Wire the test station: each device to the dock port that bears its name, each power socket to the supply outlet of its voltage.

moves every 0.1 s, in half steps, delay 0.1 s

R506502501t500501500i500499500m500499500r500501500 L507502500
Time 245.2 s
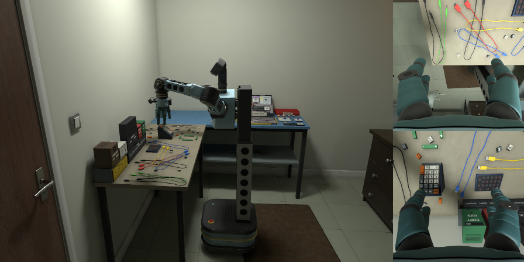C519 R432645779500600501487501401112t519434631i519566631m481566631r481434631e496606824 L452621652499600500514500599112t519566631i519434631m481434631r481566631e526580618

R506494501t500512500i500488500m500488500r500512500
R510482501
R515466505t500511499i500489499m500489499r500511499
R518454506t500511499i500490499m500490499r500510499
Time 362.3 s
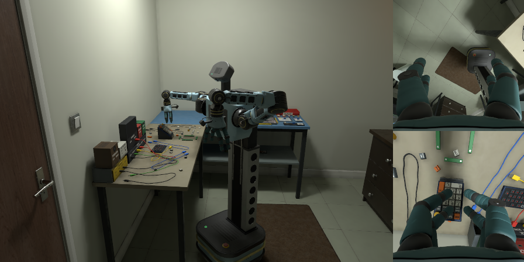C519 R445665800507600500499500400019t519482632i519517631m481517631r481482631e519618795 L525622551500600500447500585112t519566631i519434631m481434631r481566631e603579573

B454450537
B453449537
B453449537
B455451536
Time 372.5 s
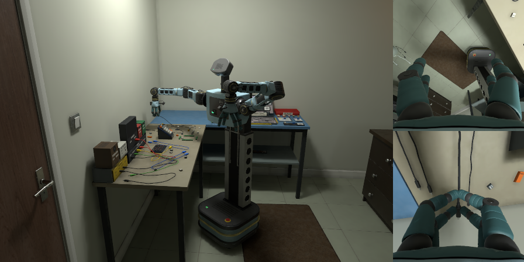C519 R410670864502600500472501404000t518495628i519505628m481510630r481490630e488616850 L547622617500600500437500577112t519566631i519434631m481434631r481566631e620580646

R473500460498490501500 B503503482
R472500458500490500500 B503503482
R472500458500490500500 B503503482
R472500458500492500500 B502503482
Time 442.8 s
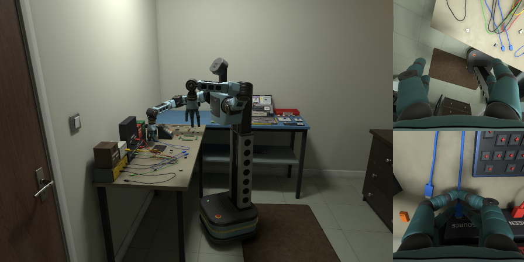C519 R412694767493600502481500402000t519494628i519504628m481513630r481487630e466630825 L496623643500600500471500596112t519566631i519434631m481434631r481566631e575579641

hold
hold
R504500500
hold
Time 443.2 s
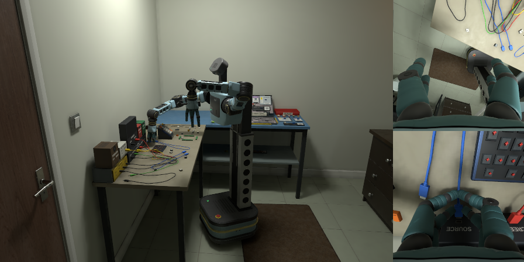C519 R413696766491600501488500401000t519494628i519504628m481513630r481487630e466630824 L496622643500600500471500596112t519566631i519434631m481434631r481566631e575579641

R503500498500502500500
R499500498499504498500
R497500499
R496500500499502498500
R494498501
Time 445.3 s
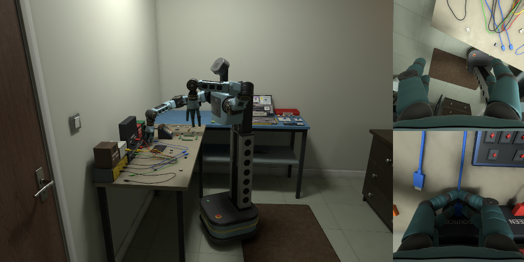C519 R407697766486599502487500401000t519494628i519504627m481513630r481487631e465630821 L497622643500600500471500596112t519566631i519434631m481434631r481566631e574579641

hold
R482506504
hold
hold
R498502501m500456464r500545463
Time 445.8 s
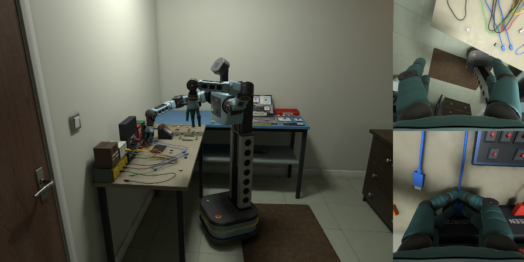C519 R406697766486599502487500401000t519494628i519504627m481513630r481487631e465630820 L497622643500600500471500596112t519566631i519434631m481434631r481566631e574578642

R513500499500502500500t500518489i500473480m500464476r500537475
R515500498t500502499i500494496m500485493r500515493
Rt500490503i500512503m500503500r500497500
Rt500487504i500514504m500505501r500495501
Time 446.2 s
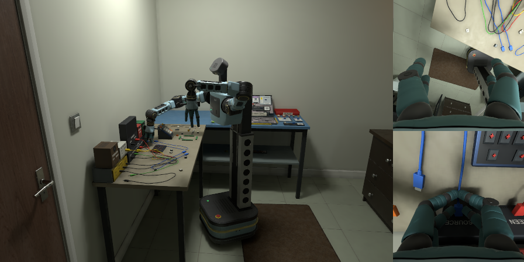C519 R407697766486599502486500401000t519493628i519505628m481514630r481486631e465630822 L495623643500600500471500596112t519566631i519434631m481434631r481566631e574579641

Rt500488503i500516504m500505501r500495500
Rt500495501i500509502
R506498499t500497500i500505500m500504500r500496500
R512484497r500498500
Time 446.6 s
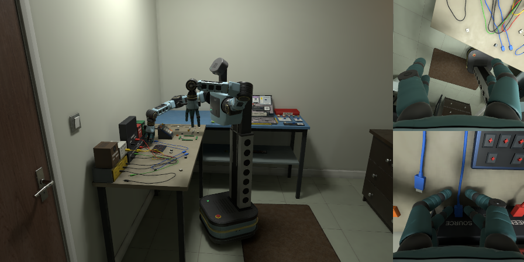C519 R408697766486599502486500401023t519481631i519520631m481519631r481481631e466630823 L496622643500600500471500596112t519566631i519434631m481434631r481566631e575579641

R522468494500504500500i500501500
R538464481499518498500
R555472467499536498500
R574486448500556496500
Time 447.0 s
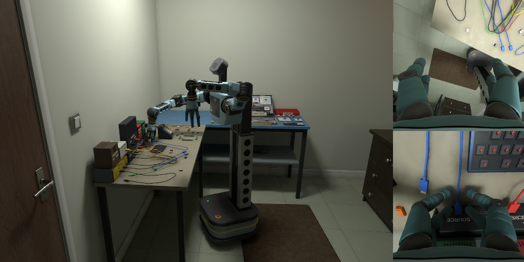C519 R410693765486599502483500401026t519479631i519521631m481521631r481479631e466629824 L495622643500600500471500596112t519566631i519434631m481434631r481566631e575579641

R589494434499572494500e496506463
R596500427496582493500i500499500
R599500425496588493500
R602502426496590493500
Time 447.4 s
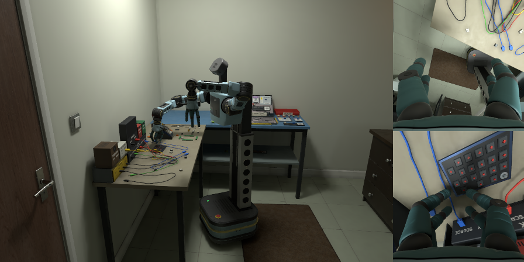C519 R426691753491599506442500419025t519479631i519521631m481521631r481479631e465629820 L496623643500600500471500596112t519566631i519434631m481434631r481566631e575579641

R600500427495590496500
R599500428493590497500
R597500429493590497500
R596502432493590497500e508522460
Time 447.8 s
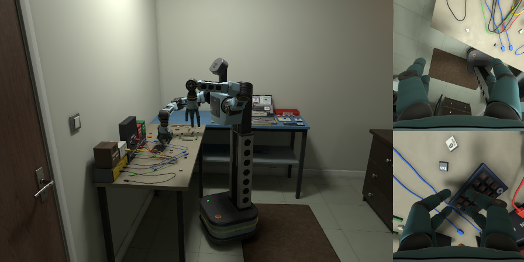C519 R443691741497600506408499460025t519479631i519520631m481521631r481479631e465633812 L496622643500600500471500596112t519566631i519434631m481434631r481566631e575579641

R596502434492590498500
R597502436493590500500
R596502439493590500500
R592502444494586501500
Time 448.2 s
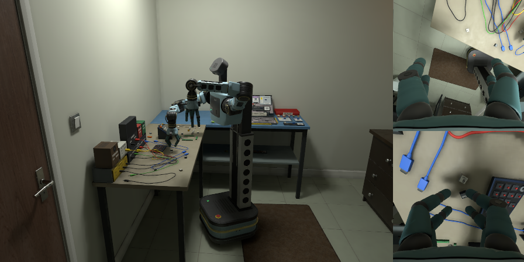C519 R459691730500600503401499512025t519479631i519520631m481521631r481479631e467637804 L496622643500600500471500596112t519566631i519434631m481434631r481566631e575579641

R586502449494578501500
R569502460494564501500
R552502470497548502500e509512480
R532504483498528501500
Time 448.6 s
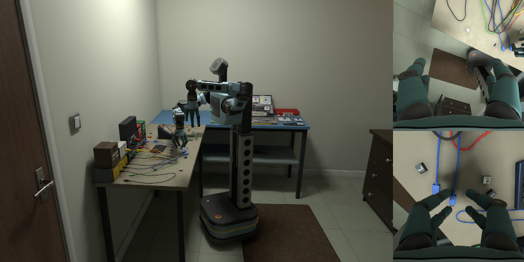C519 R473691721499600499415500553025t519479631i519520631m481521631r481479631e470642797 L496623643500600500471500596112t519566631i519434631m481434631r481566631e575579641

hold
hold
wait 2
R503500498
R502502499500502500500
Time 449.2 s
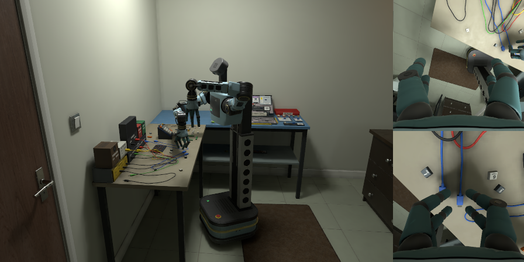C519 R475691720499600499420500560025t519479631i519520631m481521631r481479631e471643795 L496622643500600500471500596112t519566631i519434631m481434631r481566631e575579641

R500516500502504499500
R496534500503508498500
R496546500503508498500
R498550501
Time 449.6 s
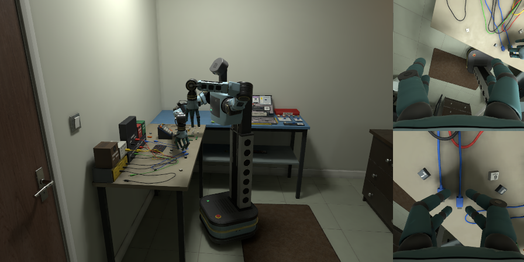C519 R474695720500600500422500563025t519479631i519520631m481521631r481479631e471644795 L496622643500600500471500596112t519566631i519434631m481434631r481566631e575579641

R500544500
R502534499500502500500
R502520499
hold
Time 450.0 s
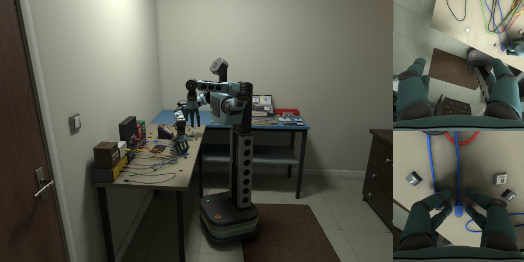C519 R474702720500600501423500564025t519479631i519520631m481521631r481479631e473647795 L496622643500600500471500596112t519566631i519434631m481434631r481566631e575579641

hold
Rt500505500i500495500m500494500r500506500
Rm500489500r500510500
Rt500506500i500495500m500495500r500505500
Rt500506500i500495500m500495500r500505500
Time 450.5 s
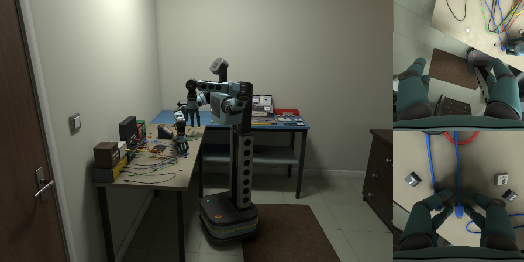C519 R474702720500600500424500564020t519482631i519518631m481517631r481484631e473647795 L496622643500600500471500596112t519566631i519434631m481434631r481566631e575579641

Rt500506500i500495500m500500499r500500499
Rt500501499i500498499m500497499r500503499
Rt500503498i500494497m500491497r500509497
Rt500506496i500488494m500485494r500515494
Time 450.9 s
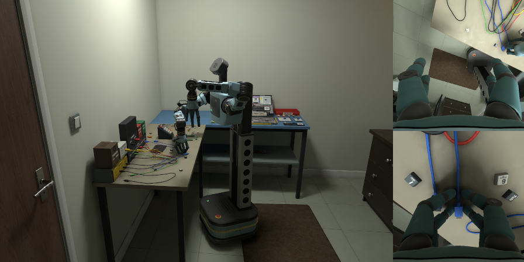C519 R474702720500600500424500564009t519488631i519513631m481515631r481485631e473647795 L496622643500600500471500596112t519566631i519434631m481434631r481566631e575579641

Rt500508496i500486494m500482493r500518493
Ri500490496m500483493
Rr500517493
Rm500483493
hold
L504502500
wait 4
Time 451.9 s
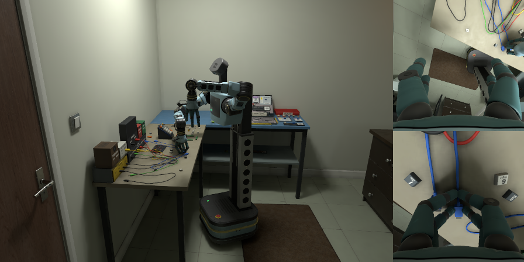C519 R474702720501600501424500564000t519492628i519505628m481514631r481486631e473647795 L495623643500600500471500596112t519566631i519434631m481434631r481566631e575579641

R500482500500498500500t500507497i500489495m500478490r500522490
R497460502500494500500t500517491i500477485m500466479r500535479
R490428504500488500500t500525483i500466470m500455463r500545463
R483404506502480499500t500525482i500465469m500454461r500546461
R469388510502466499500
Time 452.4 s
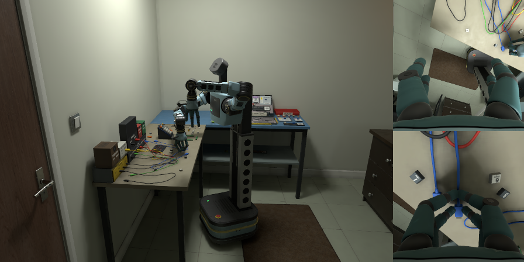C519 R473696720501600500422500562000t519494628i519504627m481513631r481487631e472645795 L495623643500600500471500596112t519566631i519434631m481434631r481566631e575579641

R455384514503452501500t500525483
R436396523503434501500e474430518
R423414528504420500500e473418526
R411438535504408500500e478428530
